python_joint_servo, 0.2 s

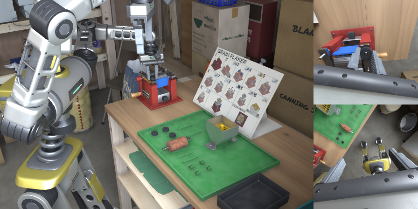R joints 157 -4 -119 61 -19 103 -125, 339 39 506, 0 0 -100, 0 -100 0, 110. L joints 70 113 -76 104 -84 84 -78, 240 564 162, 0 0 -100, -94 -34 0, 28. Torso joints 448. Base. Camera 564 -904 817, -18 86 -48, 98 18 -5
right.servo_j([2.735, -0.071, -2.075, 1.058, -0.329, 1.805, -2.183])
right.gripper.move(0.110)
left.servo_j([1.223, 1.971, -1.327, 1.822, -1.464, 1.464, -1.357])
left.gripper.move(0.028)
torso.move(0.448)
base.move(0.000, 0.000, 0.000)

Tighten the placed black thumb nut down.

right.servo_j([2.734, -0.073, -2.075, 1.054, -0.329, 1.808, -2.184])
left.servo_j([1.221, 1.964, -1.325, 1.819, -1.458, 1.465, -1.887])
left.gripper.move(0.000)
